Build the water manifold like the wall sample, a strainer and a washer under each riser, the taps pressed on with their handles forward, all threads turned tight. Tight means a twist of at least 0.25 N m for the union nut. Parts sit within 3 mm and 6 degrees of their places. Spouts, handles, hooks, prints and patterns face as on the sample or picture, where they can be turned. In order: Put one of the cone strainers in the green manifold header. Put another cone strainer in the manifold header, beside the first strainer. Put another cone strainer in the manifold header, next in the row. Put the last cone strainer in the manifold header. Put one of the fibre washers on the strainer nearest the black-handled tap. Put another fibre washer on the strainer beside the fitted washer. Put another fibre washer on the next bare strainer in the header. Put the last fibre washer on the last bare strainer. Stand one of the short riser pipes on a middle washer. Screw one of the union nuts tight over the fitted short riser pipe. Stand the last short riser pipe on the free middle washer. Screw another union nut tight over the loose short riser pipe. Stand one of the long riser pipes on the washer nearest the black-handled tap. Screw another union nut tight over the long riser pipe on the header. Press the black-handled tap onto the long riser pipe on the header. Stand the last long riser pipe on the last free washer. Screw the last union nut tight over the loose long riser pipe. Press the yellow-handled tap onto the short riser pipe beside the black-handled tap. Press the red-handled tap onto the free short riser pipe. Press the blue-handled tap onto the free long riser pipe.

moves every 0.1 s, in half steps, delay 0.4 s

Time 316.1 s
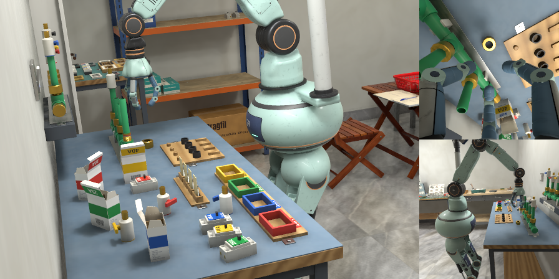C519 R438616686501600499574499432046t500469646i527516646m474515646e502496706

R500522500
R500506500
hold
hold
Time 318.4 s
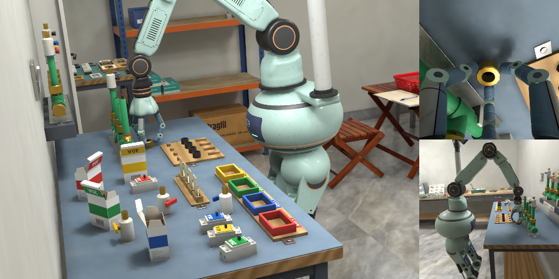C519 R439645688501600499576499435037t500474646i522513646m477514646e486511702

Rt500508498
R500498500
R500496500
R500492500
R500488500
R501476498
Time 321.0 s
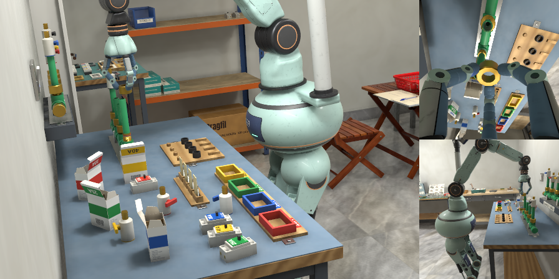C519 R431591658501600500600499502033t500475646i520512646m479513646e502498696

R500510500
hold
hold
hold
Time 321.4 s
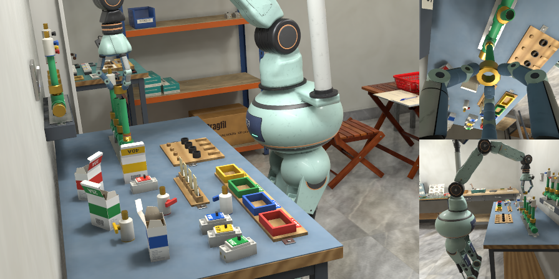C519 R429590651501600500598499519033t500475646i520512646m479513646e500501693

R504510501
R508520502
R506522502
R502520501
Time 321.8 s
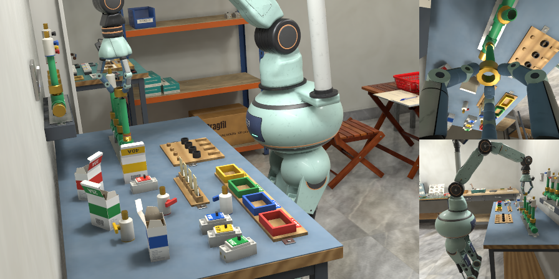C519 R429592651501600500598499519033t500475646i520512646m479513646e500502692

R500520500t500511496i488494495m513494495
R500516500
R500510500
hold
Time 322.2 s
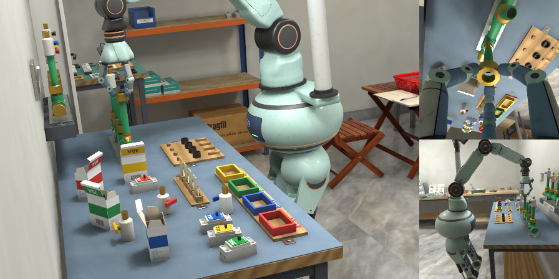C519 R430596651501600500598499519033t500475646i520512646m479513646e499502692

hold
hold
R499498502
R497500503
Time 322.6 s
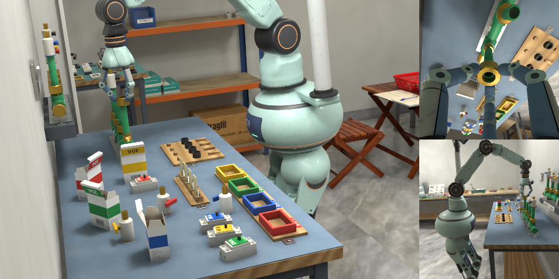C519 R430599651501600500598499519033t500476646i520512646m479514646e499503692

R497502503
R498506501
R500508500
R500510500
R500506500
hold
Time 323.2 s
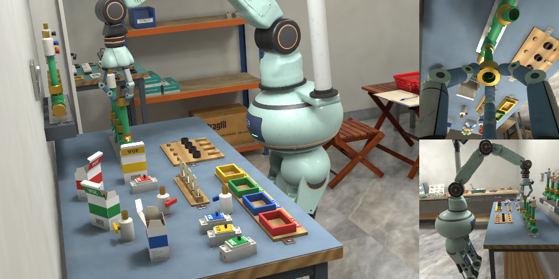C519 R430599652501600500598499519033t500476646i520512646m479514646e498503692

R500500500i487494494m512492494
hold
hold
R500510500
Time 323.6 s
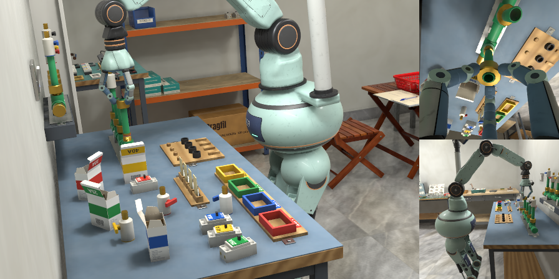C519 R430601652501600500598499519033t500476646i520512646m479514646e498504692

R500524500
R498542499
R498554499m513494495
R501560498
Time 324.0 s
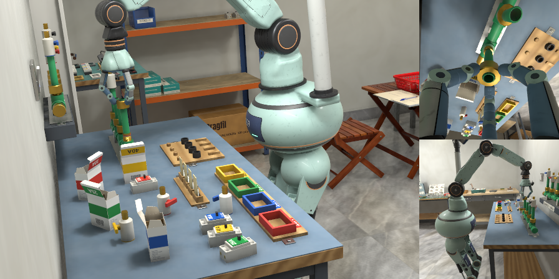C519 R430601652501600500598499519033t500476646i519513646m478513646e498504692

R501560498
R500546500
R500528500
R500514500
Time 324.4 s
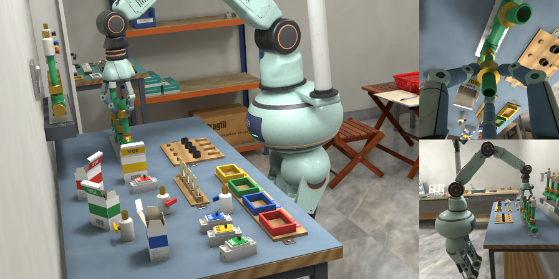C519 R429609652501600500598499519033t500476646i519513646m478513646e495506690

hold
hold
hold
R502500501
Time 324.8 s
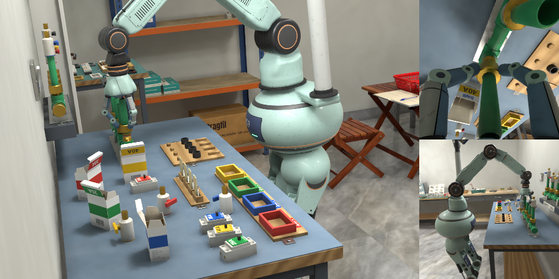C519 R429620651501600500598499519033t500476646i519513646m478514646e492510688

R501504502
R501508502
R500508500
R500508500
R500508500
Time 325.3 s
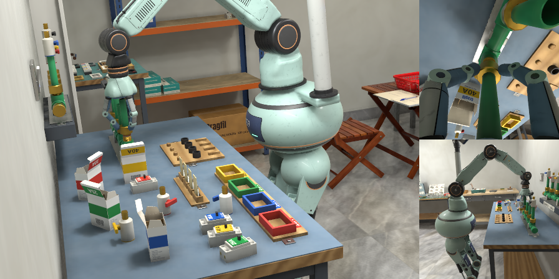C519 R429621651501600500598499519033t500476646i519513646m478514646e492511688

R500506500
hold
R500500500
hold
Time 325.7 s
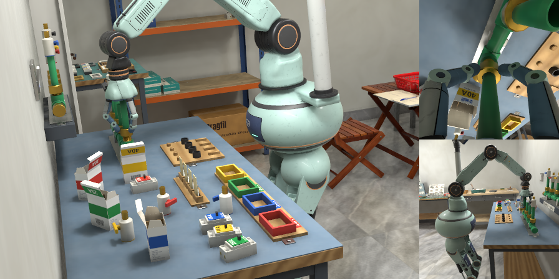C519 R429623652501600500598499519033t500476646i519513646m478514646e491511688

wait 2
R500500500
hold
Rt500505498i494497498m507497498
Rt500501500i499500500m501500500
Rt500498500i502501500m498501500
Rt500496500i503501500m497501500
hold
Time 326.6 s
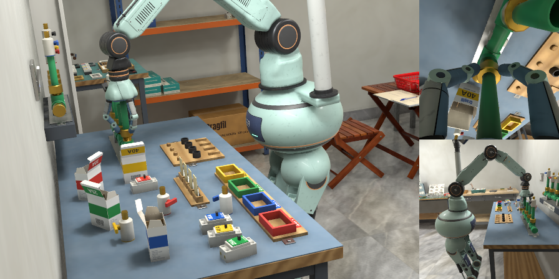C519 R429623652501600500598499519033t500476646i519513646m478514646e491512688

Rm499500500
Rt500499500i502501500
Rt500499500
Ri502500500m499499500
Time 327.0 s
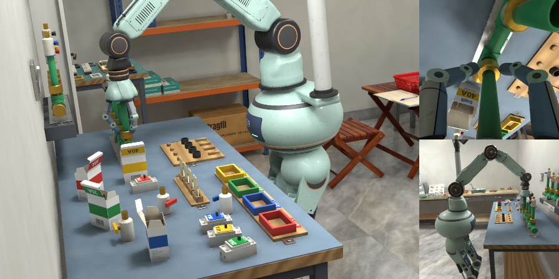C519 R429623652501600500598499519039t500473646i522514646m476515647e491512688

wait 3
R500504500500502500500t500503500i497498500m504498500
R500506500500504500500t500504500i496497500m505497500
Rt500504500i496497500
R500504500500506500500t500504500i496497500m501500500
R500504500500530500500t500501500i499500500m502499499
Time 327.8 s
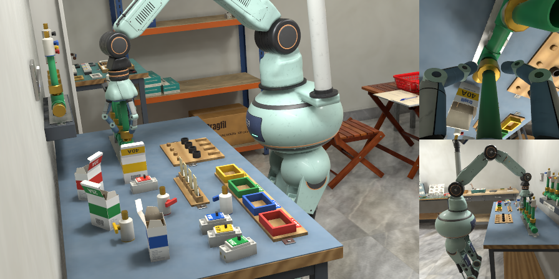C519 R429623652501600500598499519042t500471646i525515647m475514647e491512688

R500506500500560500500t500504498i494497497m507496497
R500506500500586500500t500508497i489495495m512492495
R500504500500600500500t500511495i485493493m515490493
R499504502500606500500
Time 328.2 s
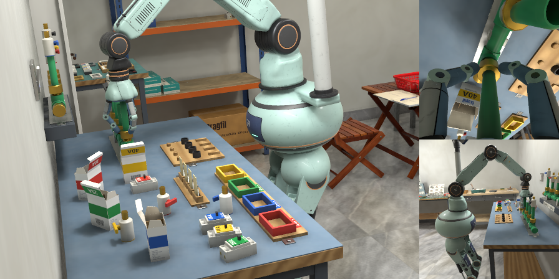C519 R429623652501600500599499513035t500475647i522512647m477513647e491512688

R499506502500606500500t500510496
R499508502500608500500t500504499i492496498m508494497
R498510501500606500500t500502500i493496497m509495497
R498510501500608500500t500503500i491495497m510494496
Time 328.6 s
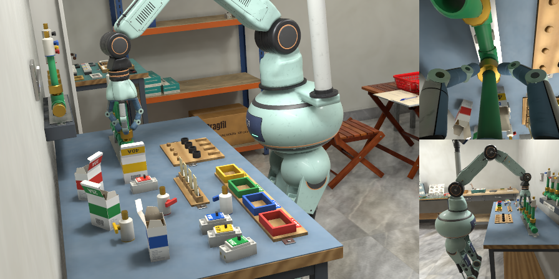C519 R430623651500600499587499450031t500476646i520511646m480513646e491512688

R499510502500606500500t500504499i490495496m511493495
R499510502498604499500
R499510502498606499500
R499510502500608500500
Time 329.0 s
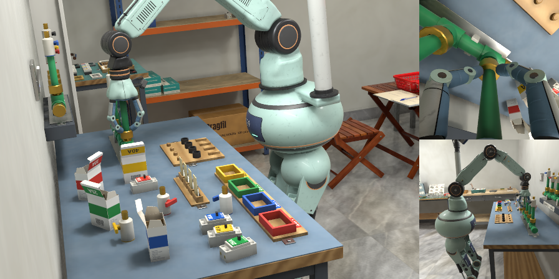C519 R430622651499600499524499403025t500481644i518510645m482511645e491511688

R499510502500606500500
R499510502500604500500
R499510502498606499500
R499510502498608499500
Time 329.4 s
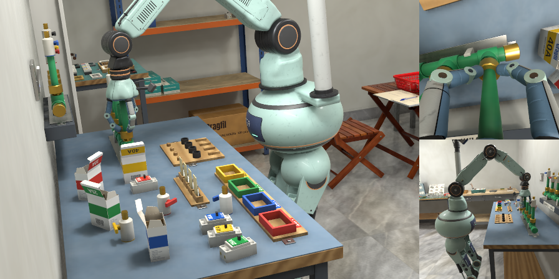C519 R430622651499600499447499415025t500481644i519510645m482512646e492511688

R499510502500608500500
R499510502500606500500
R499510502500606500500
R499510502500608500500
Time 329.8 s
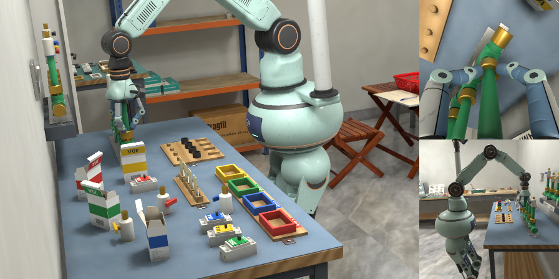C519 R429622651499600500402499478025t500481644i519510645m482511646e492511688

R501510502500608500500
R501510502500606500500
R500510500500606500500
R500510500500604500500
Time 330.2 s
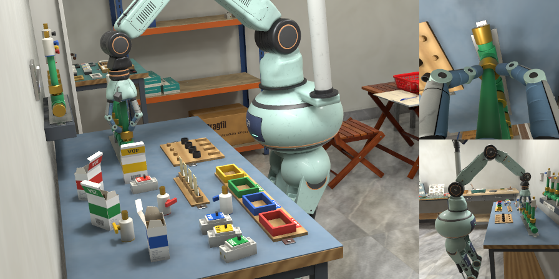C519 R429623651500600501417499555025t500481644i519509645m482511645e491511688

R500510500500606500500
R500510500500606500500
R500510500500604500500
R500508500500594500500
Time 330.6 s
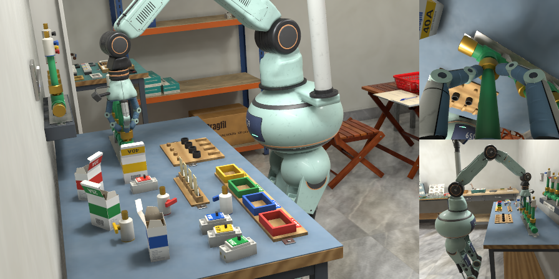C519 R429623652500600500481500598025t500481644i518509645m482511645e491511688

R500508500501576498500
R500508500501544498500
hold
hold
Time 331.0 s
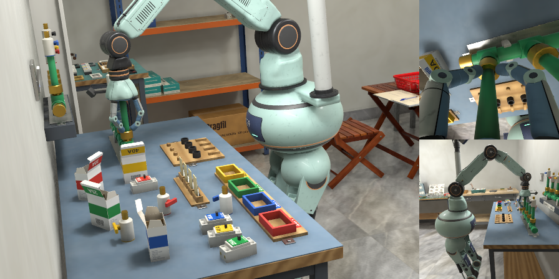C519 R430623652500600500556500583025t500481644i518509645m482511645e491511688

hold
R500504500502498501500t500503499i491496496m509494496
R500500500502492501500t500498500i497500498m503498498
R498500499500466500500t500492502i505504501m495503501
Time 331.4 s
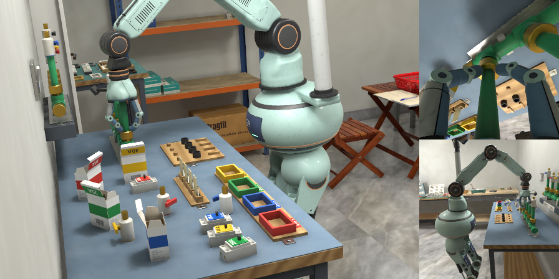C519 R430623652501600500576500565025t500481644i518509645m482511646e491512688

R498500499500438500500t500490502i508505501m493505501
R500502500501414498500t500491502i508505502m492505501
R500502500501400498500t500496501m495503501
R500500500500394500500t500499500m498501500
R502500501500392500500
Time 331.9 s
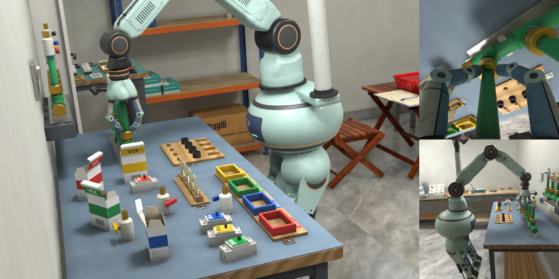C519 R429622652501600500568500574027t500478645i518510645m481510645e491511688

R502500501500394500500
R500500500500390500500
R500500500500394500500
R500500500500394500500
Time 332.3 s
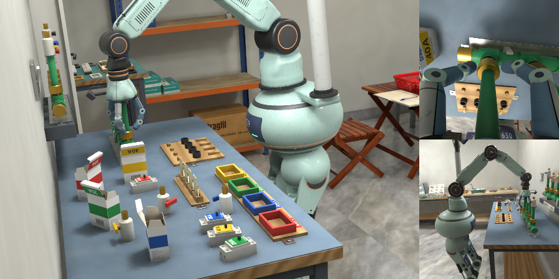C519 R429623652501600501502499600044t500470647i526515647m474515647e491512688

R500500500500392500500
R500500500500392500500
R500500500502392501500
R500502500502392501500
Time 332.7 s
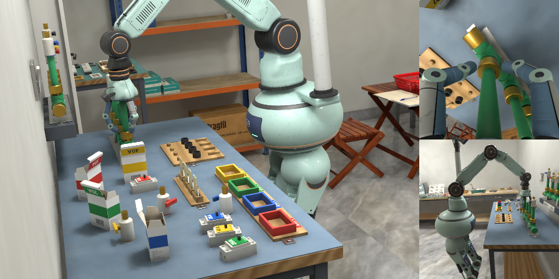C519 R430623652500600501429499570044t500470646i526515647m474515646e491511688

R500502500500394500500
R500500500501392498500
R500500500501392498500
R500502500500394500500
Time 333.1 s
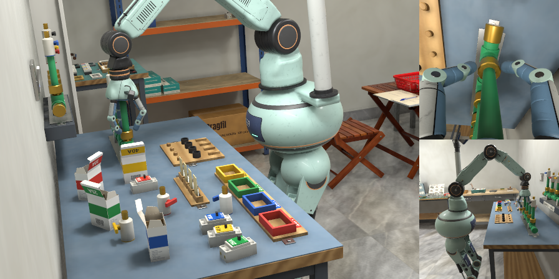C519 R429622652499600500400499495044t500470646i526515647m474515646e492511688

R500500500500392500500
R500500500502392501500
R500500500502392501500
R500500500500390500500
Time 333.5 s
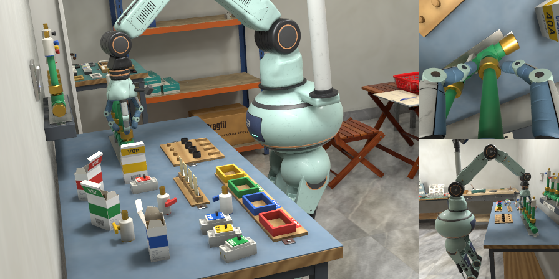C519 R429623652500600500434499425044t500470646i526515647m474515646e491511688

R500500500500394500500
R499500502500394500500
R500500500500392500500
R500500500502392501500
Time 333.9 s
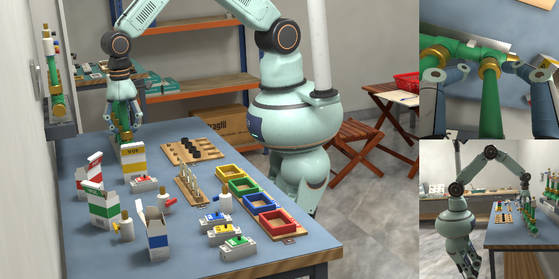C519 R429623652500600499511499401044t500470646i526515647m474515646e491511688

R500500500502392501500
R500500500500396500500
R500500500500406500500
R500500500500424500500
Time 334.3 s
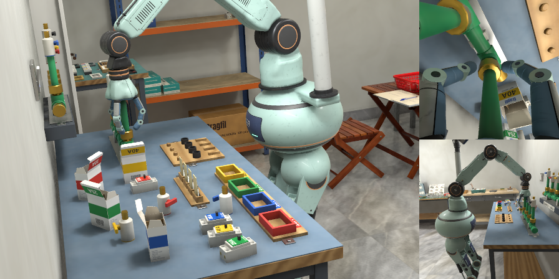C519 R429623652501600499580499440044t500470646i526515647m474515646e491511688

R500500500500456500500
hold
hold
hold
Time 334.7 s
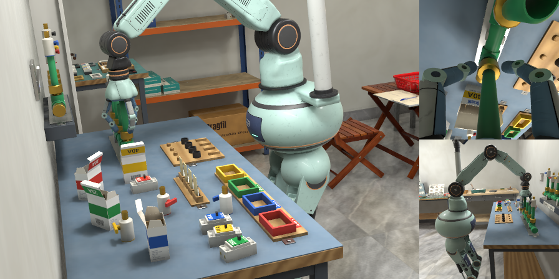C519 R429623652501600500599499513044t500470646i526515647m474515646e491511688

R500504500500502500500t500504500i495497500m504498500
R500508500500504500500
Rt500504500i495497500m504498500
R500504500500506500500t500504500i495497500m504498500
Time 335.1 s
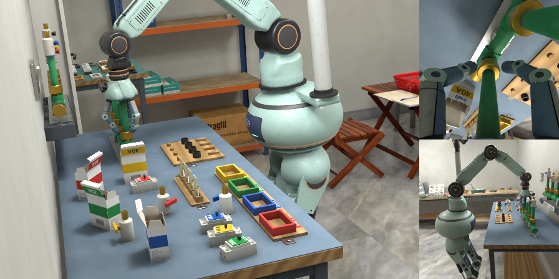C519 R429623652501600500595499532044t500470646i526515647m474515646e491511688

R500506500500532500500t500504500i495497500m500501500
R500506500500562500500t500502499i496498498m503498498
R500504500500586500500t500505497i491496495m508494496
R500504500500602500500t500509496i486493493m513490494
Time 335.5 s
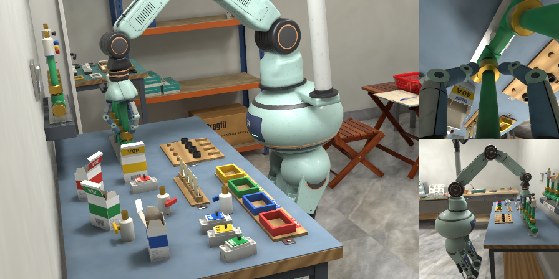C519 R429623652501600500595499530035t500474646i521512647m477513647e491512688

R500506500500610500500t500506498i490496496m509493497
R498508499500610500500t500501500i495498499m504497499
R498508499498608499500i494498498m506497498
R498508499498610499500t500501500i493497497m506496497
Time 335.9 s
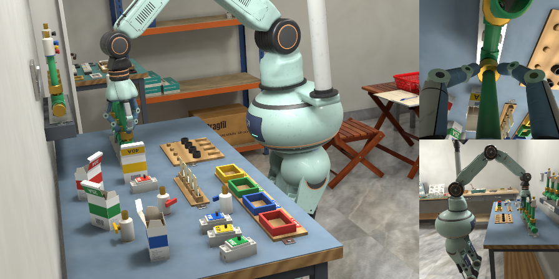C519 R429623652500600499598500480030t500477645i519510646m480513645e491511688

R498508501500610500500i491497497m507495497
R498508501500612500500t500502499i490496496m508494496
R498508501500612500500t500503499i489495496m509493496
R498508501500610500500t500504499i488495495m510493495
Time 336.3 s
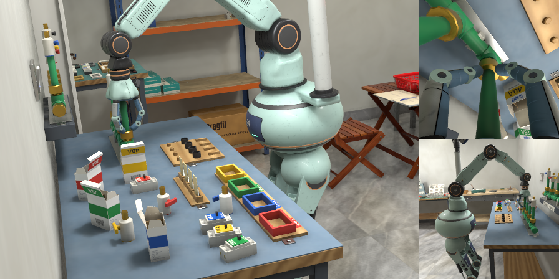C519 R430623651500600499553499415025t500481644i518509645m481512645e491511688

R497508503500610500500
R499508504500606500500
R499508504500608500500
R499508504500610500500
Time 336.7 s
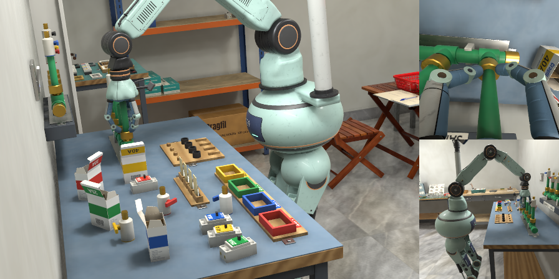C519 R430623651499600499473499404025t500481644i518509645m482512645e491511688

R499508504500608500500
R499508504500608500500
R501508504500610500500
R501508504500610500500
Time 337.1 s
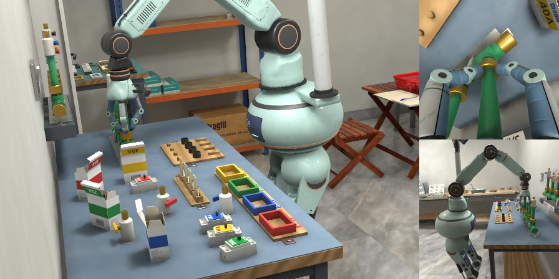C519 R430623651499600500411499454025t500481644i519509645m482512645e491511688

R501508502500608500500
R501506502500610500500
R501506502502608501500
R501506502502610501500
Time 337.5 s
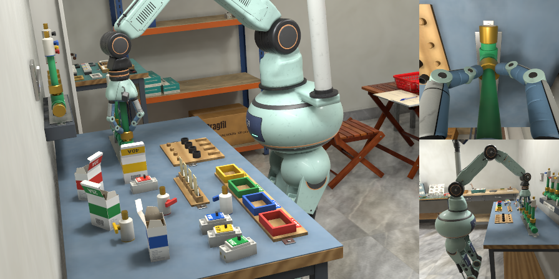C519 R429623651500600500405500532025t500481644i519508645m482512645e491511688

R501506502500610500500
R502506501500610500500
R502506501500610500500
R502506501500608500500
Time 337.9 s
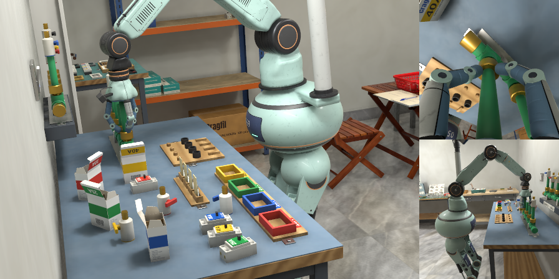C519 R429623651500600501459499591025t500481644i519508645m482512645e491512688

R500506500501594498500
R500506500501576498500
R500506500500546500500
R500506500500516500500
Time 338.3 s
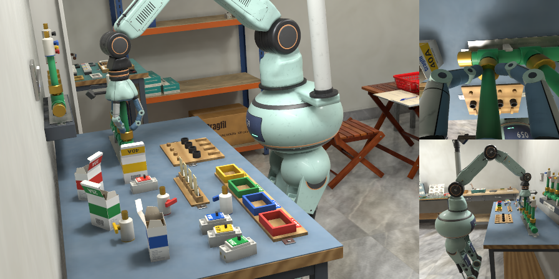C519 R429623652500600500539500592025t500480645i518508645m482511645e491511688

hold
hold
R501502498
R501498498501492498500t500502499i492497496m507495497
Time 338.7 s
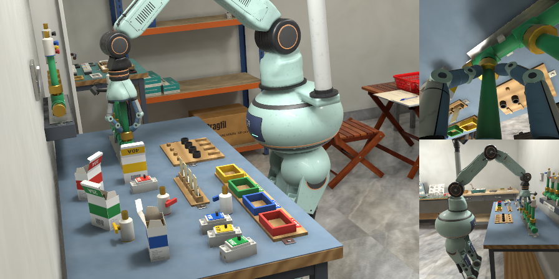C519 R429623652500600500575500566025t500480645i518508645m481511645e491512688

R500498500500466500500t500496500i499502499m500500499
R500498500500438500500t500491502i506505501m495503501
R501498498502414501500t500491502i509505501m493505501
R501500498502398501500m494504502
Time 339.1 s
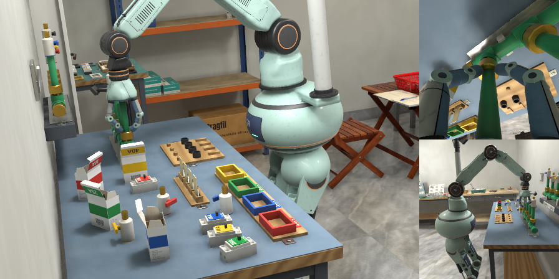C519 R429623652501600500575499566025t500480645i518508645m481511645e491511688

R500500500500392500500i504502501
R500500500501392498500
R500502500501394498500
R500502500500394500500
